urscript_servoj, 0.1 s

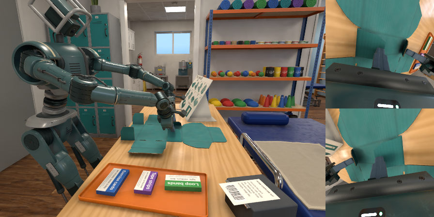R joints 72 27 -87 63 -77 49 -152, 614 -83 51, 21 55 -81, 0 -82 -57, 0. L joints 77 26 -97 62 112 -45 26, 615 70 52, 21 -56 -80, -1 -82 57, 0. Torso joints 397. Base. Camera 656 -975 386, -10 96 -25, 100 10 -1
servoj([1.2552, 0.4781, -1.5154, 1.0916, -1.3406, 0.8581, -2.6500]) # right
rq_move(255) # right
servoj([1.3496, 0.4456, -1.6959, 1.0749, 1.9610, -0.7806, 0.4549]) # left
rq_move(255) # left
set_torso([0.397])
set_base([0.000, 0.000, 0.0000])

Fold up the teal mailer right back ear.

servoj([1.3654, 0.5463, -1.5632, 1.2245, -1.4182, 0.9171, -2.5146]) # right
rq_move(220) # right
servoj([1.4947, 0.4496, -1.7785, 1.1182, 1.9088, -0.8995, 0.5676]) # left
rq_move(209) # left
set_torso([0.399])
